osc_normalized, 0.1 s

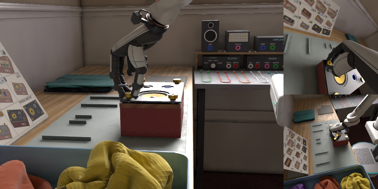R 571 108 136, 0 1 -100, 90 -44 0, 15, tips 21 49 175, 33 85 177, 8 84 177, -14 57 89, -30 56 80. Base. Camera 258 999 347, 29 -93 -23, -96 -29 -2

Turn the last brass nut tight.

[0.000, 0.000, 0.000, -0.002, 0.001, -0.298, 0.99, 0.000, 0.000, 0.000, 0.000, 0.000, 0.000, 0.000, 0.000, 0.000, 0.000, 0.000, -0.007, 0.000, 0.000, 0.000, 0.000, 0.000, 0.000]
